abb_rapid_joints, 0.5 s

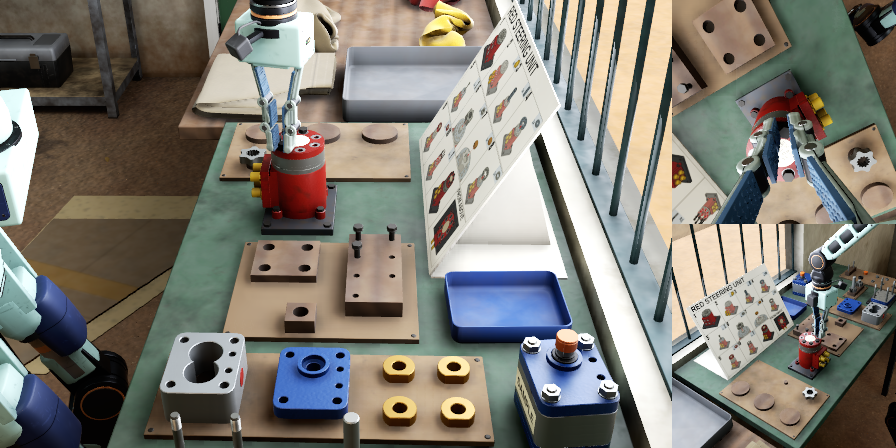R joints -29 27 -31 116 21 43 104, 457 27 969, 0 1 -100, -88 48 1, 12. Torso joints 400. Base. Camera 314 -1095 1527, 16 83 -53, 98 -21 -2
MoveAbsJ [-29.3,26.6,-31.1,115.7,20.6,43.3,104.4], vmax, fine, tool0;
g_MoveTo 12.2;
Set_torso [400.1];
Set_base [0.0,0.0,0.0];

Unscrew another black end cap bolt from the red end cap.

MoveAbsJ [-15.7,25.0,-14.8,114.0,10.1,42.5,45.5], vmax, fine, tool0;
g_MoveTo 7.3;
Set_base [-0.1,0.1,0.0];
